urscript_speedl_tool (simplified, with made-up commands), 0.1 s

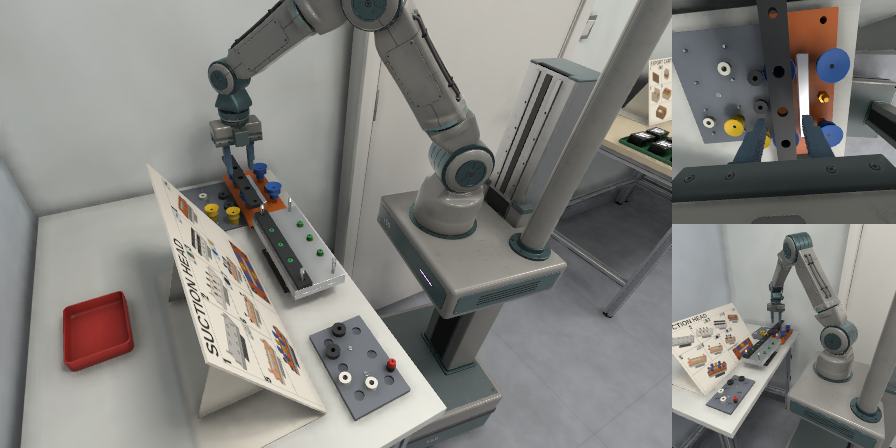R -206 502 828, 1 100 0, 88 -1 47, 42. Base. Camera 621, 4 63 78, 100 -7 0

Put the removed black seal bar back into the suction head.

speedl(in_tool([0.004, -0.006, 0.004, 0.00, 0.00, 0.00]), a=5)
rq_move(158)
set_base([0.000, 0.000, 0.00])
